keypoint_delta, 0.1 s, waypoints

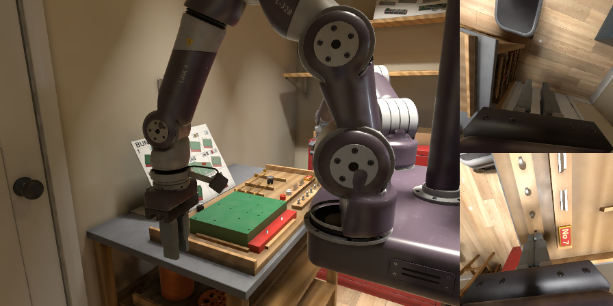R 367 418 1308, 0 100 0, -84 0 54, 5. L -106 315 554, 0 100 0, -44 0 -90, 20. Base. Camera 494, -1 24 97, 100 3 0

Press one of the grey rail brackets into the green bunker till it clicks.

R451479435498501506504501497 L501500500496500496500500504 B500500500
